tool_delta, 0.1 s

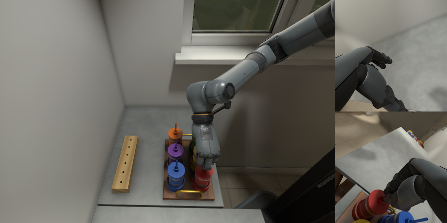R 124 502 294, 0 100 -8, 8 -8 -99, 0, tips 17 38 123, 24 50 125, 6 52 124, -13 40 64. L 283 383 -30, 0 100 0, 87 0 49, 96, tips 17 13 122, 29 -106 123, 6 -107 125, -18 -107 121. Base. Camera 686, 0 69 73, 100 1 0

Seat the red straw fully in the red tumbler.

R500501501500500500503t500496500i501507501m500506500r500500501 L500500500 B500500500
